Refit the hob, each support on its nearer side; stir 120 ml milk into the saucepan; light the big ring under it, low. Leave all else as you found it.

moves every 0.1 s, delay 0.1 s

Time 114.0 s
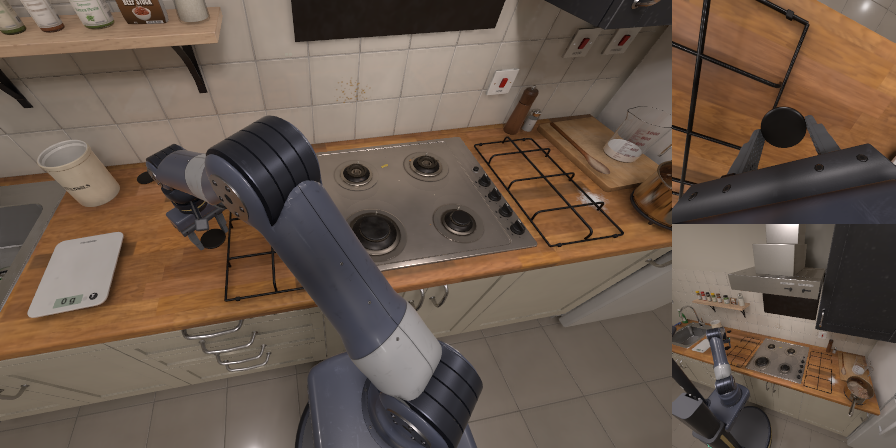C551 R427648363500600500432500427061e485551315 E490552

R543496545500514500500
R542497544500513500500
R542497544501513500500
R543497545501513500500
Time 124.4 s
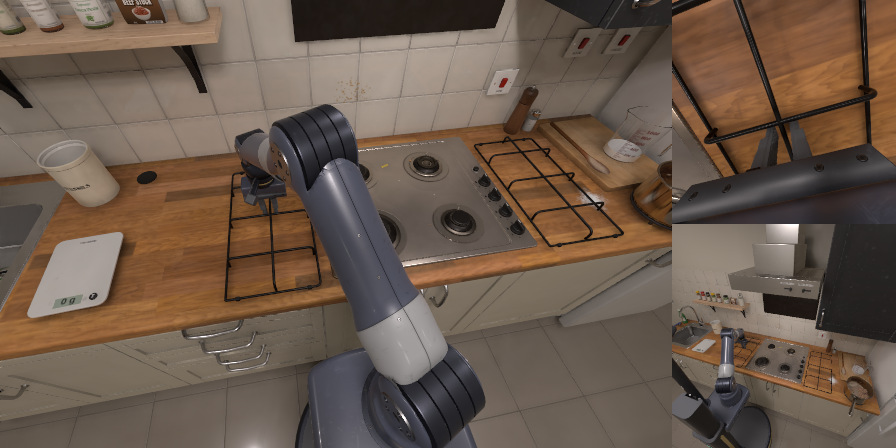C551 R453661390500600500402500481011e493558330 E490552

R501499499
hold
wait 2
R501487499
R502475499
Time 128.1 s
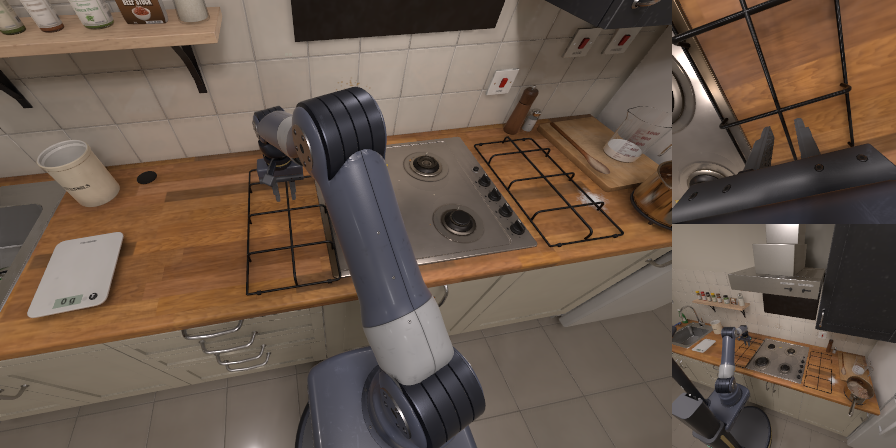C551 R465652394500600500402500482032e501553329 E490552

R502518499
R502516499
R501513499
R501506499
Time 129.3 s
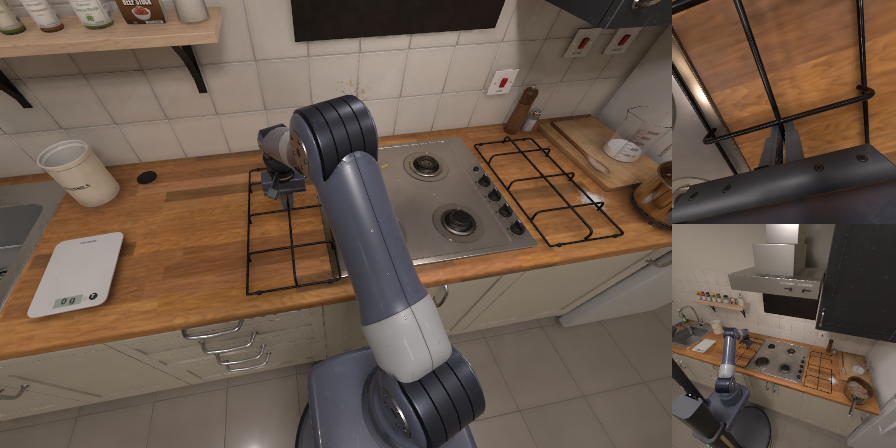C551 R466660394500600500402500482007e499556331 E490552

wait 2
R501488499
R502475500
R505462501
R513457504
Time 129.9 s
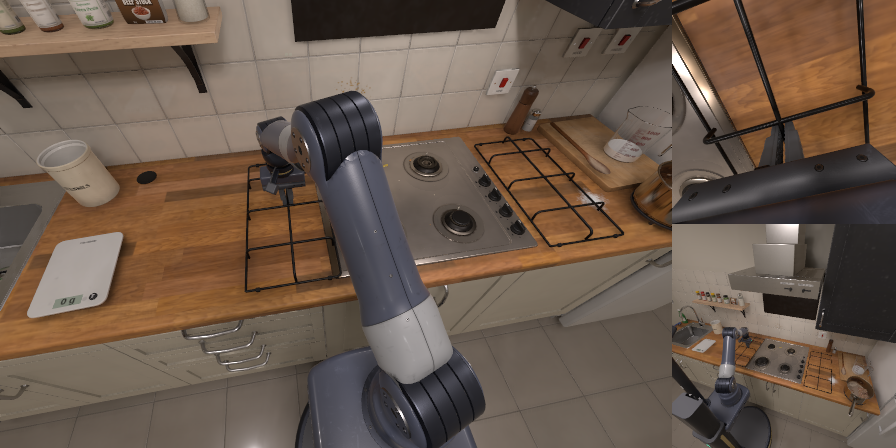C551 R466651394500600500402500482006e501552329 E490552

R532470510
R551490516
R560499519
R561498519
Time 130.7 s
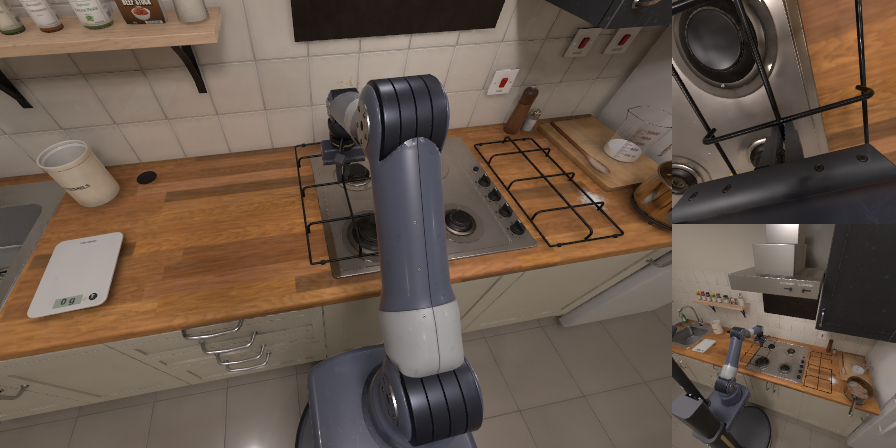C551 R508645408500600500402500482006e520549333 E490552

R538499512
R525498507
R511497502
R503497500
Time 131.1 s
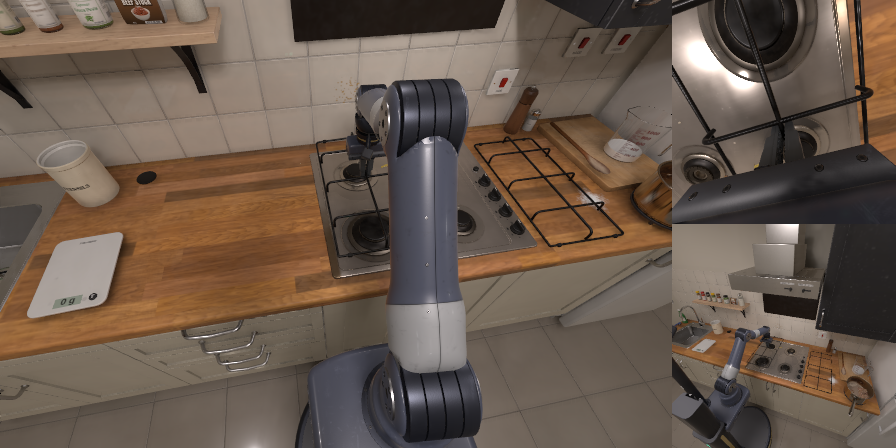C551 R522645413500600501402501482006e528552336 E490552

R500498499
hold
hold
hold
R499497498
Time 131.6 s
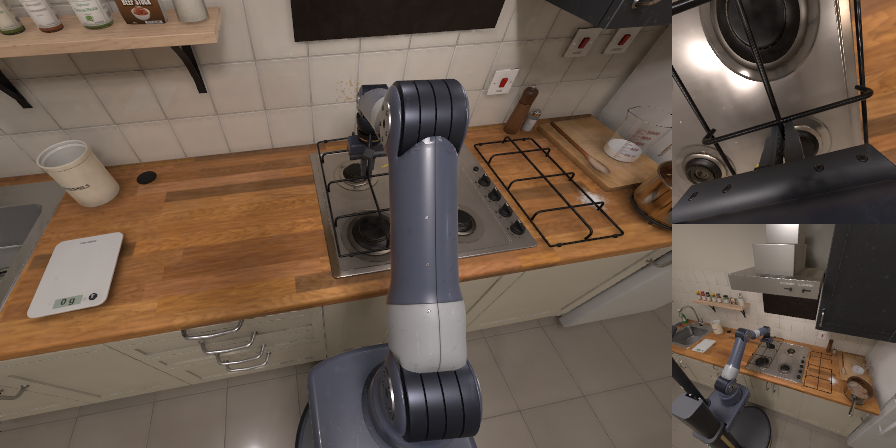C551 R522646413501600501402501482006e528552336 E490552

hold
hold
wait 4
R501506498499500502500
R501514498498500503500
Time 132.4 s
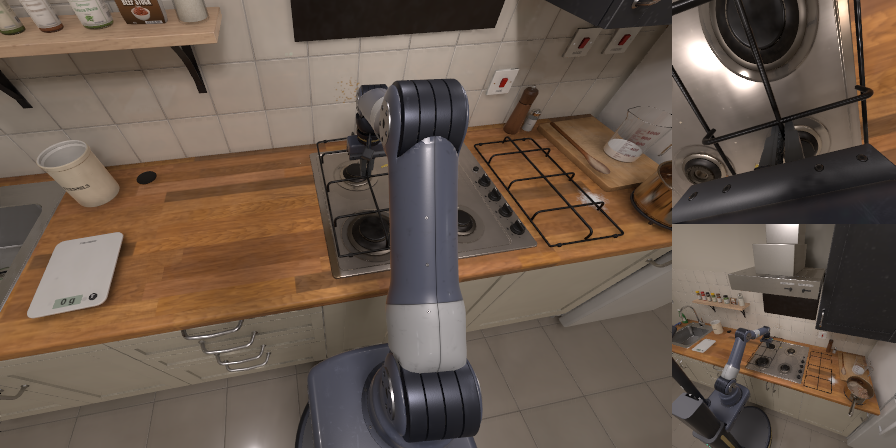C551 R522646413500600501402500482006e528552337 E490552

R502518499498500502500
R502517499499500501500
R501516498499500501500
R500512499
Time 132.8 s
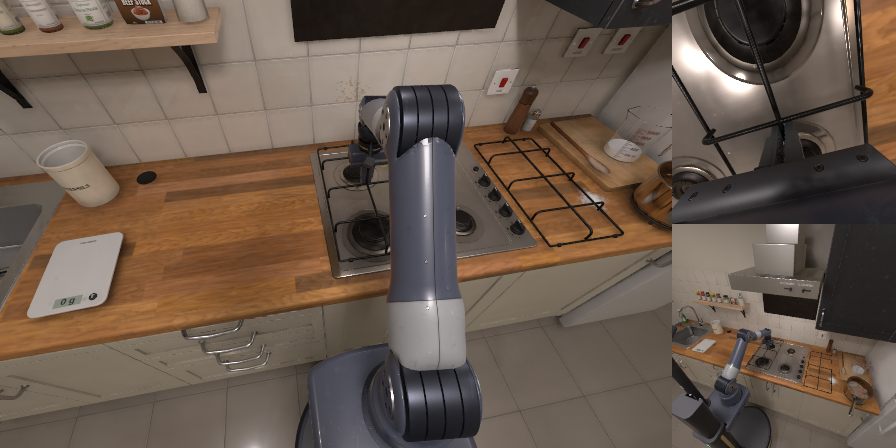C551 R522655412497600499402497482006e528556340 E490552

R500508499
R501504499
R501504499
R501504499
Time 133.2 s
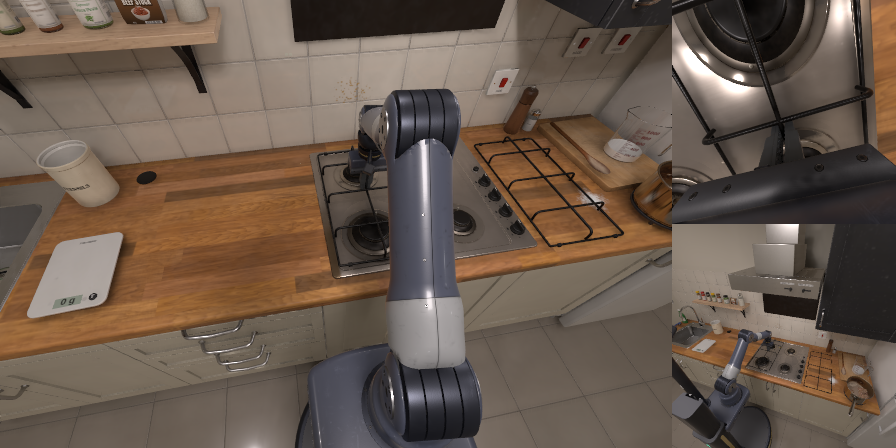C551 R522659412497600498402497482006e528557341 E490552

R500501498
hold
hold
R500497499
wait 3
R501499499500500500525
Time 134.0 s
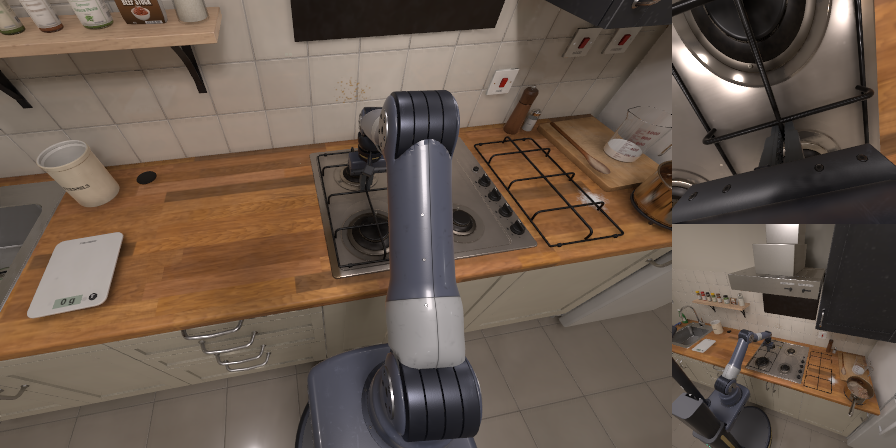C551 R522660412497600498402497482006e528558342 E490552

hold
hold
hold
hold
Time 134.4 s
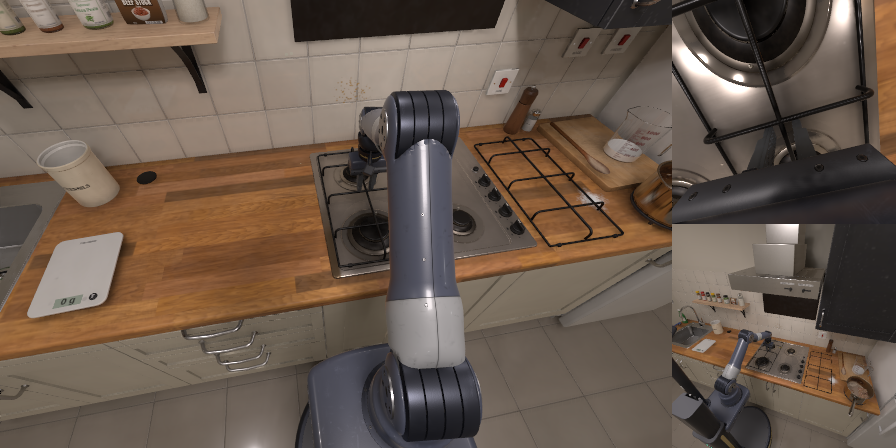C551 R522660413497600498402497482031e528558342 E490552

hold
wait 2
R500492499
R500483499501500500540
R500473499501500500540
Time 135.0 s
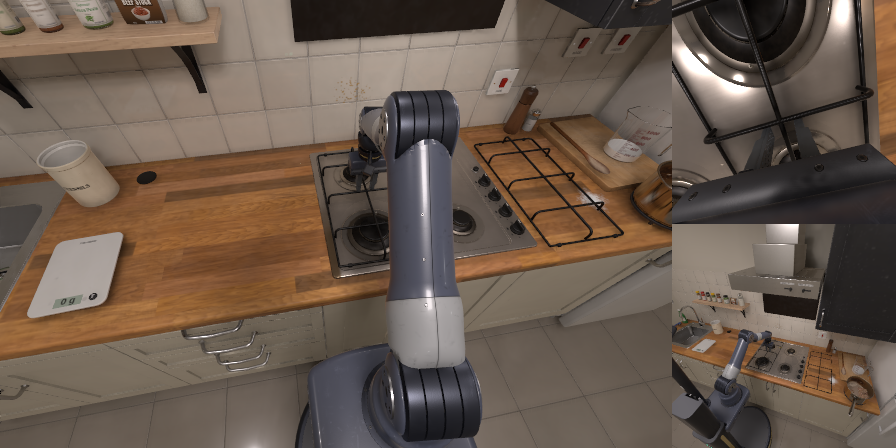C551 R522659413497600498402497482031e528558341 E490552

R500468498500500500540
R500472499500500500536
R501480499
R501490499
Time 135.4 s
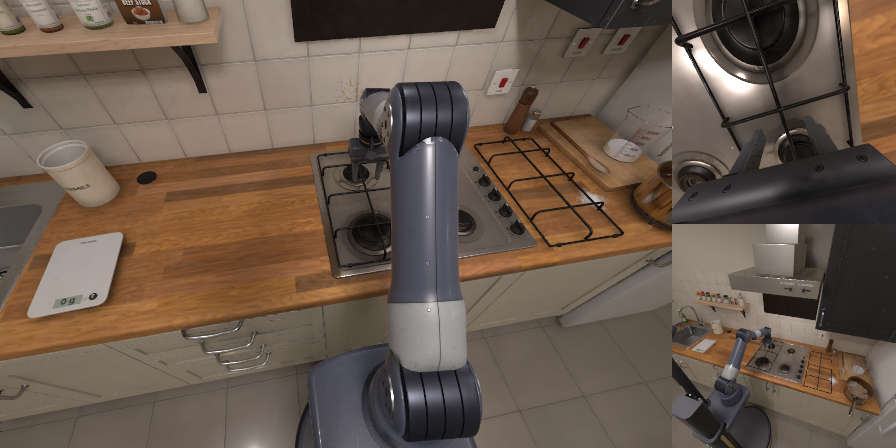C551 R522646412497600499402497482066e529552337 E490552

hold
hold
hold
hold
B500504500
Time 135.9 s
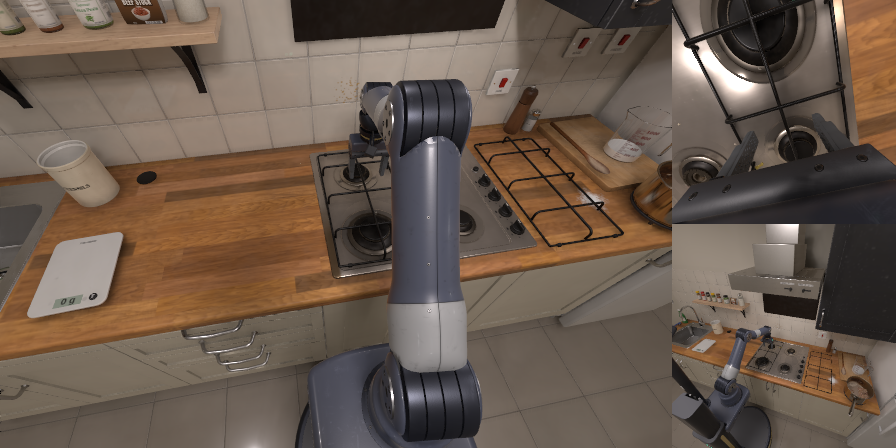C551 R522644412497600499402497482080e529552337 E490552

B500511500
B500518500
B500526500
B500533500
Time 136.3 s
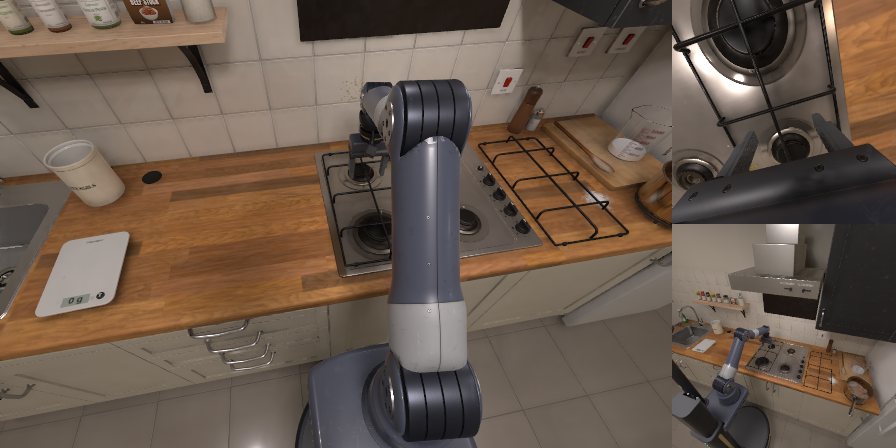C551 R522645412497600499402497482080e528552336 E490552

B500539500
B499546500
B499551500
B500555500
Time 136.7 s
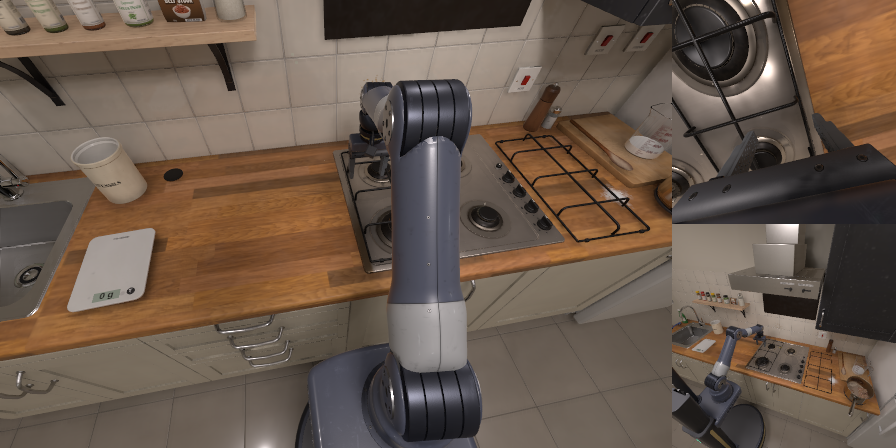C551 R522645412497600499402497482080e531552337 E490552

B500560500
B500564500
B499567500
B499568500
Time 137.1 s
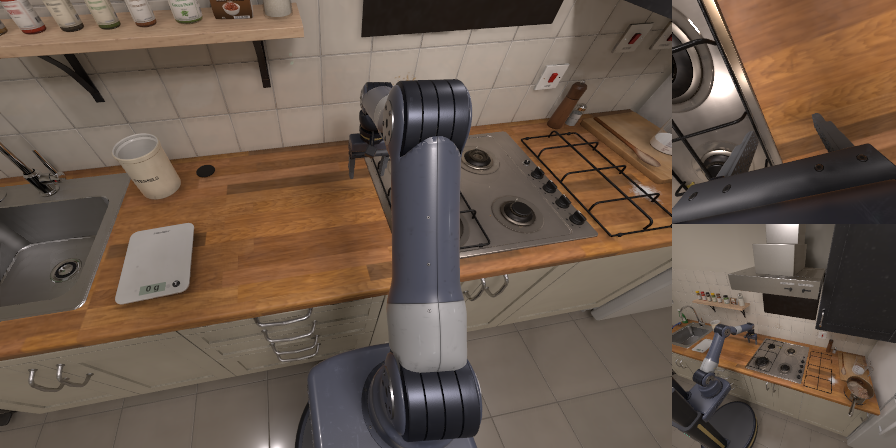C551 R522645412497600499402497482080e529552337 E490552

B500570500
B500571500
B500570500
B499568500
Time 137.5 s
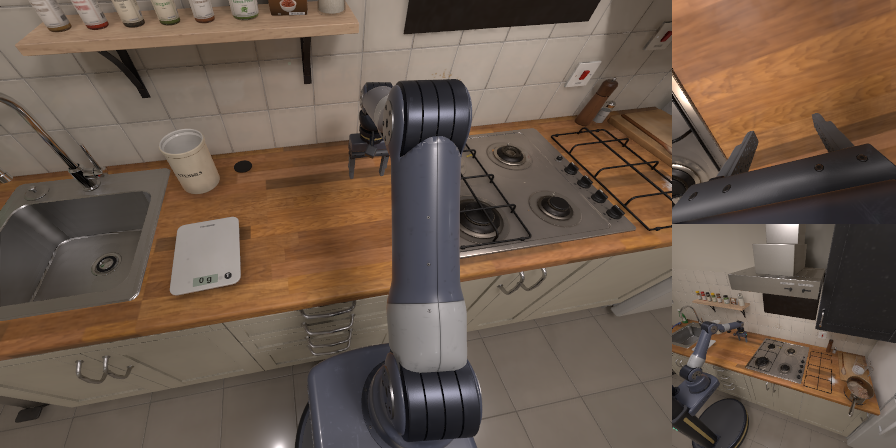C551 R522644412497600499402497482080e529552337 E490552

B499567500
B500563500
B500559500
B500555500
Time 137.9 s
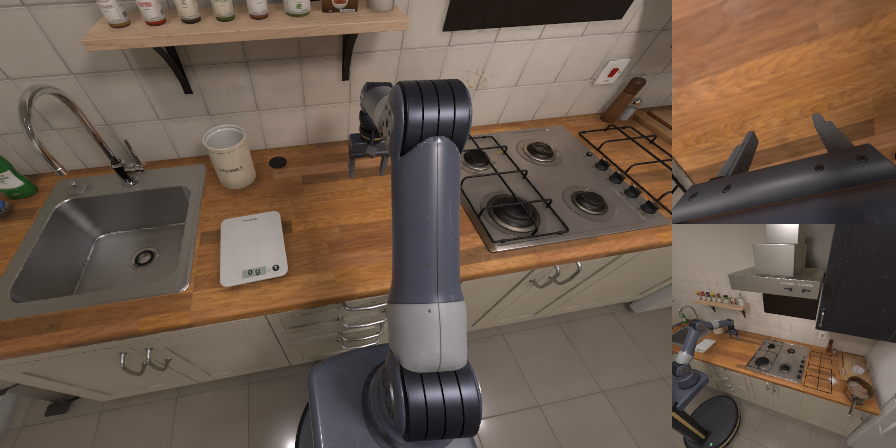C551 R522644413497600499402497482080e532552337 E490552

B499551500
B499545500
B500539500
B500533500
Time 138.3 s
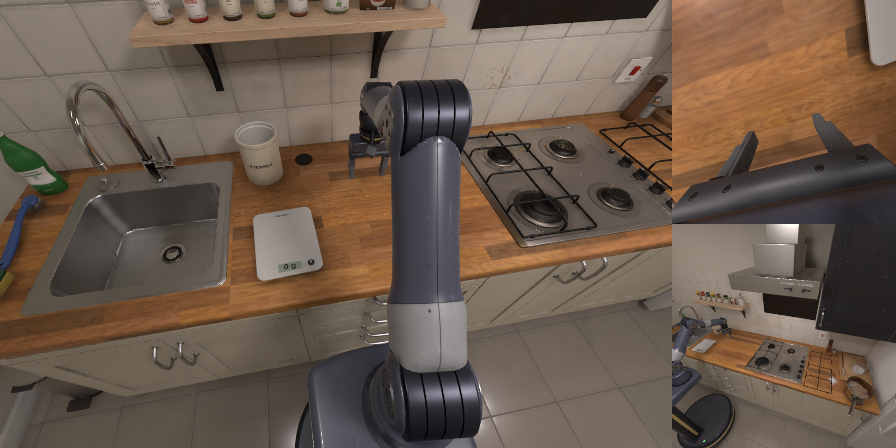C551 R522644412497600499402497482080e531552337 E490552

B500525500
B500518500
B500510500
hold
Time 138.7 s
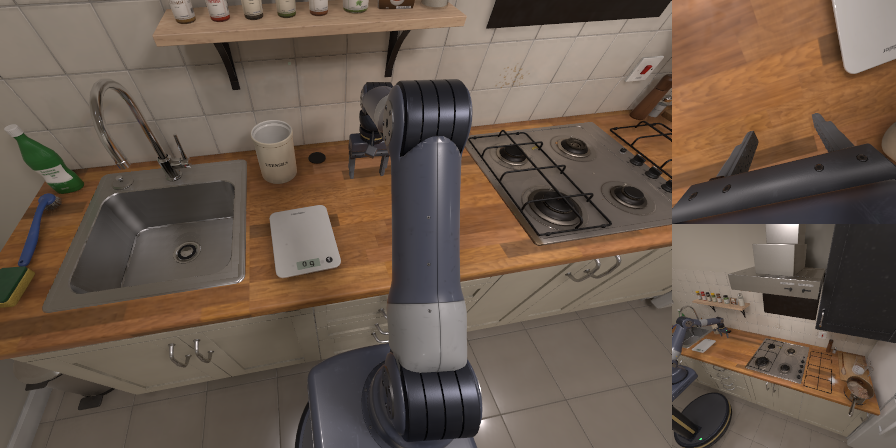C551 R522644412497600499402497482080e530552337 E490552

hold
R495500506502497500500
R487502515505494501500
R479503524507490502500
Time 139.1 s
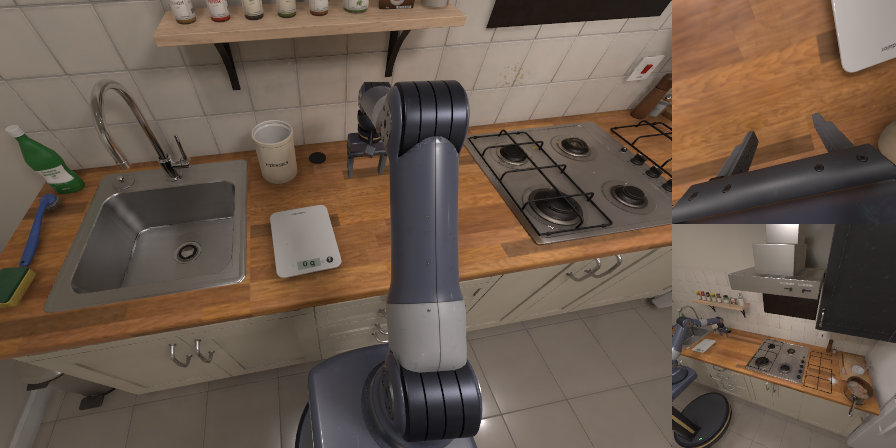C551 R519645416497600502403497478080e527553338 E490552

R472504532509487502500
R466505540511484503500
R462506544513482504500
R460506545513481506500
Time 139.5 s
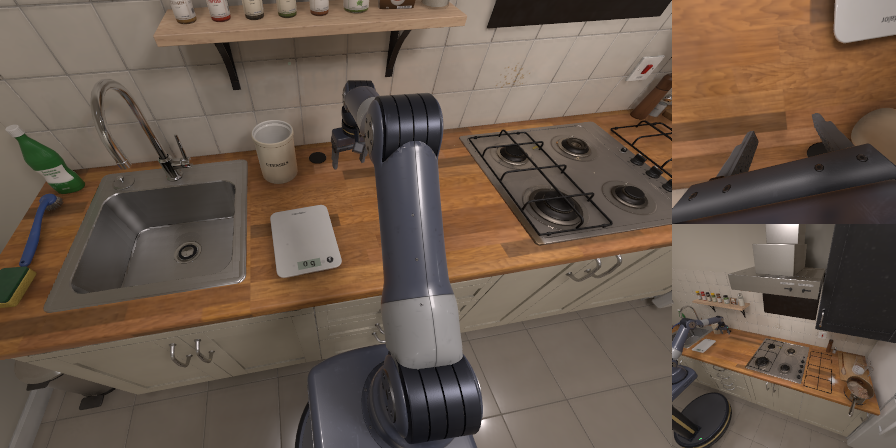C551 R505647433490598516410498456080e522563345 E490552

R460505544513482506500
R464505540511484506500
R470503532509486506500
R478502524507490505500
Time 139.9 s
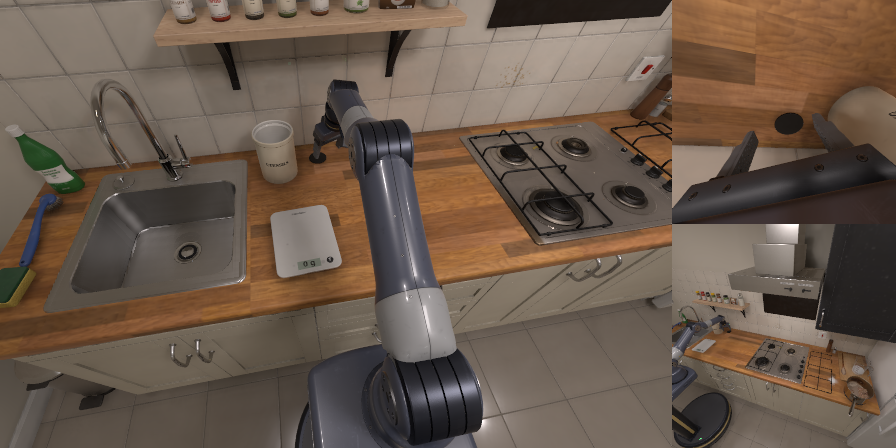C551 R491650449478594526423499436080e519575351 E490552

R486501515505494504500
R494500507503497502500
hold
hold
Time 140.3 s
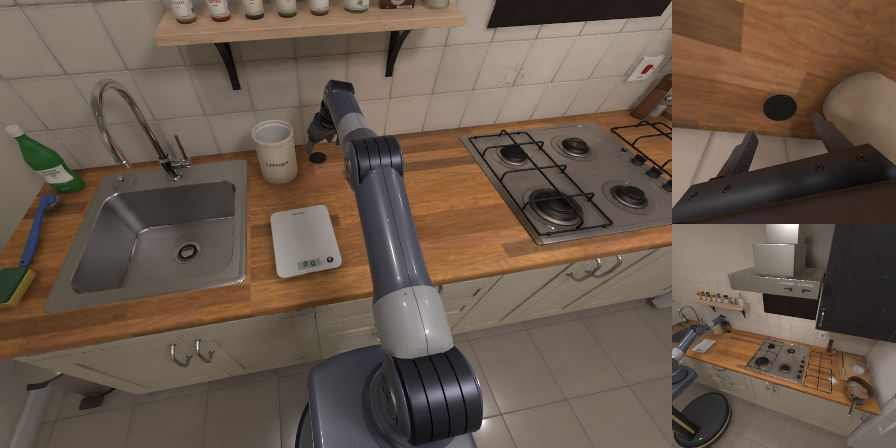C551 R485650454472591529428500430080e517586355 E490552

hold
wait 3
R498507504502500502500
R495515508504499505500
R495518508505499505500
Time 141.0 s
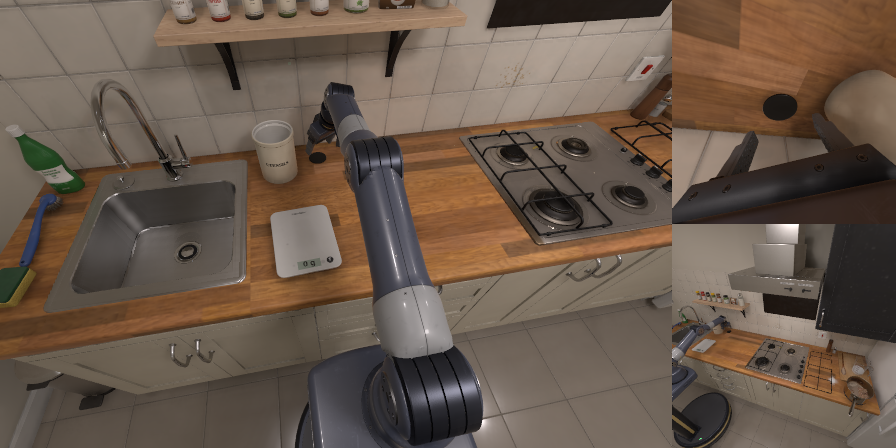C551 R484653456470590531429500430080e517587355 E490552

R496517507505500504500
R497515504503500503500
R499513502
R500512500
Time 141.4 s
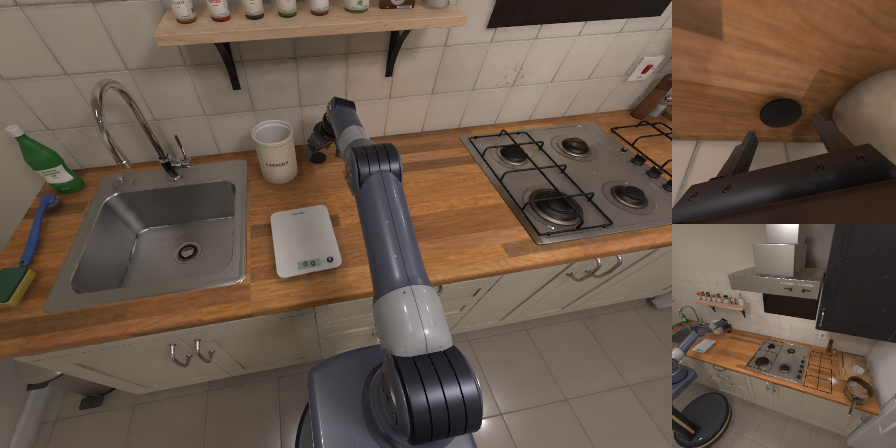C551 R483661459465587536429500430080e518592357 E490552

R501511499
R501506499
R501502499
R500500499
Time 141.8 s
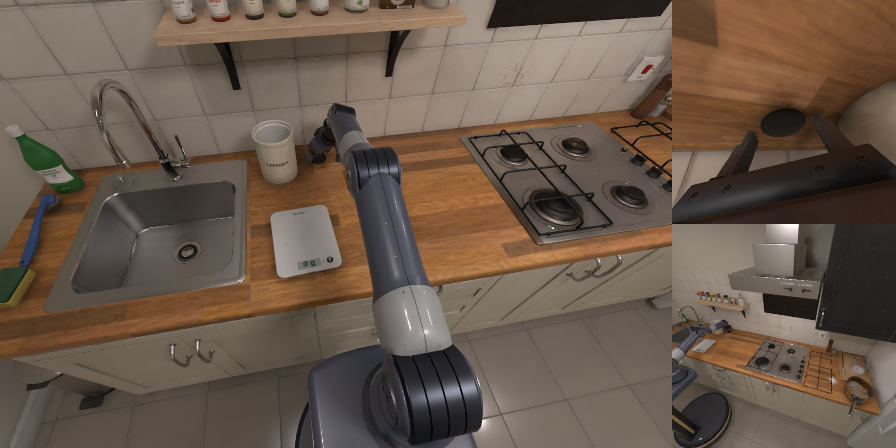C551 R483664459465586536429500430080e518594357 E490552

R500499499500500500470
hold
hold
hold
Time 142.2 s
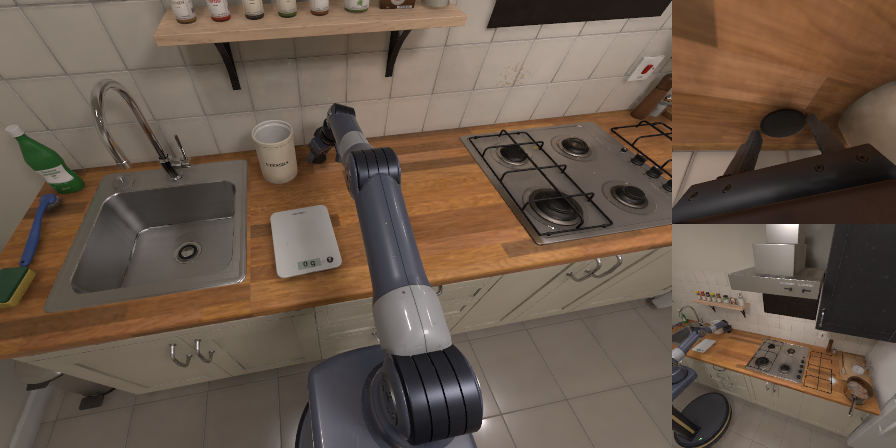C551 R483664459465587536429500430062e518594357 E490552

hold
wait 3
R501488499
R501476499
R502463499
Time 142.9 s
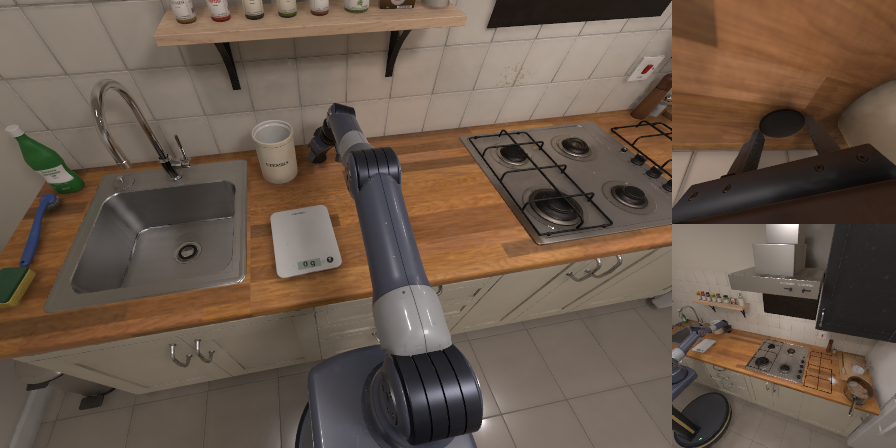C551 R483661459465587536429500430061e518591357 E490552

R503459499
R502464499
R499475499
R498487499
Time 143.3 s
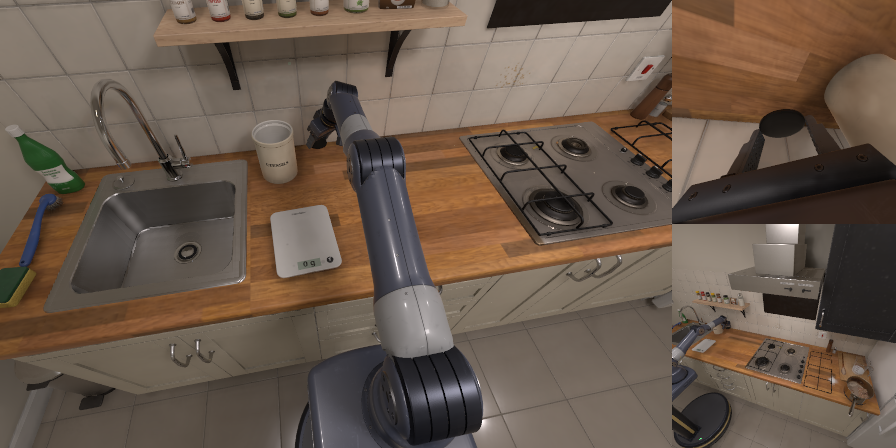C551 R483646459465587536429500430061e518586355 E490552

hold
hold
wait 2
B500496500
B500490500
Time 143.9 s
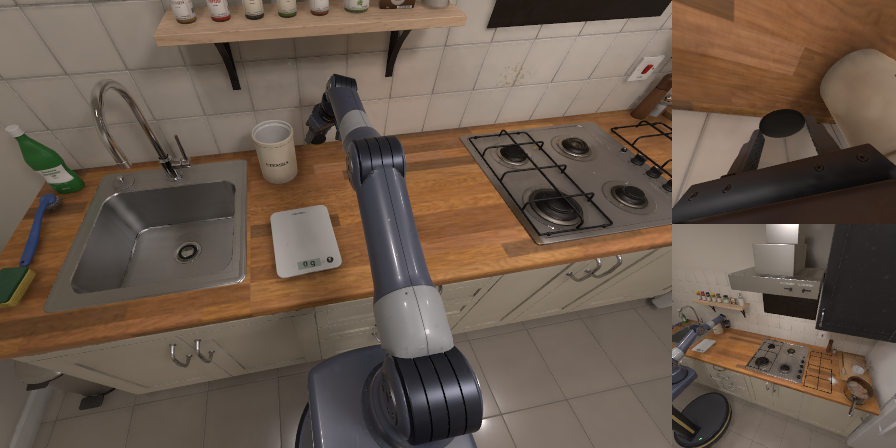C551 R483644459465587536429500430061e518586355 E490552

B500485500
B500480500
B500475500
B500470500
